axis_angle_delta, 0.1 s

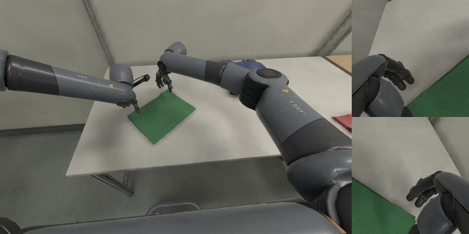R 708 2 888, -14 -11 -98, 77 61 -18, 64, tips 17 6 123, 27 87 124, 6 87 124, -16 87 121. L 580 164 887, -15 -13 -98, -80 -57 20, 64, tips 17 -6 124, 27 -87 124, 6 -87 125, -16 -87 121. Base. Head -5 52. Camera 126 -6 1364, 61 -5 -79, -9 -100 0

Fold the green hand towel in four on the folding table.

right position: -0.2 -0.2 2.0; rotation: 0.50 -0.64 -0.59 5.5; gripper: 6.5; thumb: 0.0 -0.1 0.0; index: 0.0 0.1 0.0; middle: 0.0 0.0 0.0; ring: 0.0 0.0 0.0
left position: -0.2 -0.3 1.9; rotation: 0.36 -0.53 -0.77 4.9; gripper: 6.4; thumb: 0.0 0.0 0.0; index: 0.0 0.0 0.0; middle: 0.0 0.0 -0.1; ring: 0.0 0.0 0.0
base: 0.0 0.0 0.0
